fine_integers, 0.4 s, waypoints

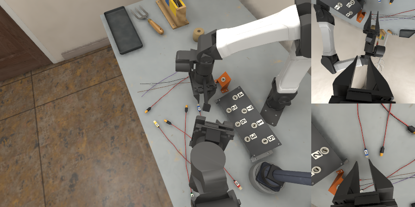R 308 -135 61, -4 1 -100, 78 63 -2, 30. L 239 8 240, 29 -92 -25, 95 30 -1, 30. Camera 224 217 746, 31 -32 -89, -84 -54 -9
30814,-13509,6055,-13340,-27999,133,3021,23872,751,23972,11299,15521,-8883,2997

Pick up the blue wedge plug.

30824,-13498,6007,-13336,-28010,117,3021,23574,289,24298,11392,15185,-8998,2997
